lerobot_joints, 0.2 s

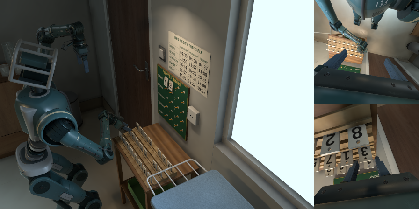R joints 36 6 -66 94 -6 -87 68, 501 27 765, 71 -2 -70, 3 100 0, 48. L joints 158 18 -104 86 -27 104 -112, 285 47 1265, 0 0 -100, 0 100 0, 110. Torso joints 331. Camera -59 -1370 1930, 41 73 -55, 86 -50 -2
{"right_j1.pos": 36.5, "right_j2.pos": 5.9, "right_j3.pos": -66.4, "right_j4.pos": 94.3, "right_j5.pos": -6.2, "right_j6.pos": -86.7, "right_j7.pos": 68.3, "right_grip.pos": 44, "left_j1.pos": 157.7, "left_j2.pos": 18.4, "left_j3.pos": -104.1, "left_j4.pos": 86.2, "left_j5.pos": -27.0, "left_j6.pos": 104.3, "left_j7.pos": -112.1, "left_grip.pos": 100, "t1.pos": 330.5}

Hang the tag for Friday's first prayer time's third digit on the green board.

{"right_j1.pos": 35.2, "right_j2.pos": 6.0, "right_j3.pos": -67.0, "right_j4.pos": 92.0, "right_j5.pos": -7.5, "right_j6.pos": -83.9, "right_j7.pos": 69.3, "right_grip.pos": 44, "left_j1.pos": 157.7, "left_j2.pos": 18.4, "left_j3.pos": -104.1, "left_j4.pos": 86.2, "left_j5.pos": -27.0, "left_j6.pos": 104.3, "left_j7.pos": -112.1, "left_grip.pos": 100, "t1.pos": 330.6}
